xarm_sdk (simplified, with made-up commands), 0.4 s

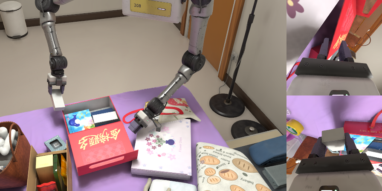R 311 -477 176, 28 -10 -95, -67 69 -27, 55. L 387 14 99, 68 -50 -53, 51 -20 84, 31. Base. Camera 1431 353 1243, -74 -21 -64, -29 96 3
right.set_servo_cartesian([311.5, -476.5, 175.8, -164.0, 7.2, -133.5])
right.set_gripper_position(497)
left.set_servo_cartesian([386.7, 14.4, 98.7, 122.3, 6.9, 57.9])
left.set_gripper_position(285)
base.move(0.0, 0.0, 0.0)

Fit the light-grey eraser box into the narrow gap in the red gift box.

right.set_servo_cartesian([306.0, -446.9, 195.0, -163.7, -0.1, -117.7])
right.set_gripper_position(443)
left.set_servo_cartesian([386.9, 14.4, 98.7, 122.3, 6.9, 57.9])
base.move(-0.1, 0.0, 0.0)
